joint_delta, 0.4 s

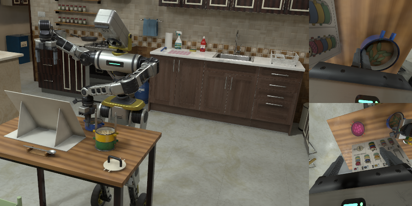R joints -1 110 33 113 -57 108 -145, 300 -356 402, 0 0 -100, 0 100 0, 110. L joints 81 -1 -107 97 -102 74 0, 311 -77 52, 1 0 -100, -98 18 -1, 4. Torso joints 463. Base. Camera 1790 800 786, -90 -28 -32, -32 95 6

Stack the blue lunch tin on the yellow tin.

L587563582564592568473496 B500500500
